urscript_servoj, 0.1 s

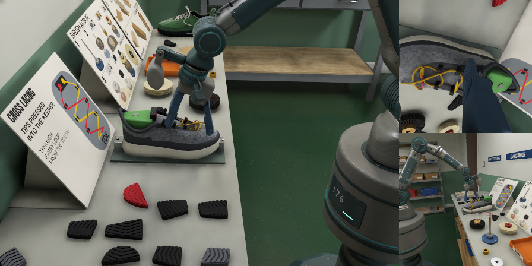R joints 19 24 104 -2 31 93, 608 -198 966, 33 -13 -94, 88 -32 35, 90. Torso joints 118. Base. Camera 849 650 1502, -29 -79 -54, -94 34 2
servoj([0.3231, 0.4194, 1.8156, -0.0325, 0.5432, 1.6193])
rq_move(0)
set_torso([0.118])
set_base([0.000, 0.000, 0.0000])

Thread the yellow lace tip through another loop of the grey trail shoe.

servoj([0.3313, 0.4356, 1.7866, -0.0109, 0.5969, 1.5955])
set_base([0.000, 0.000, 0.0001])
